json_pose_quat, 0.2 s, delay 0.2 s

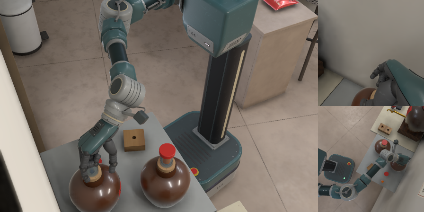R 691 259 215, 20 34 -92, 98 -14 16, 34, tips 15 13 125, 14 80 125, 6 44 75, -10 39 67, -21 39 60. Base. Camera 918 739 1059, -44 -50 -75, -77 64 3
{"arm": {"position": [0.691, 0.259, 0.215], "rotation": [0.063, -0.731, -0.651, -0.194], "gripper": 0.034, "thumb": [0.015, 0.013, 0.125], "index": [0.014, 0.080, 0.125], "middle": [0.006, 0.044, 0.075], "ring": [-0.010, 0.039, 0.067], "little": [-0.021, 0.039, 0.060]}, "base": [0.000, 0.000, 0.000]}

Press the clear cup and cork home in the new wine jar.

{"arm": {"position": [0.692, 0.259, 0.213], "rotation": [0.074, -0.732, -0.647, -0.201], "middle": [0.006, 0.044, 0.074], "ring": [-0.010, 0.040, 0.070], "little": [-0.021, 0.040, 0.060]}}
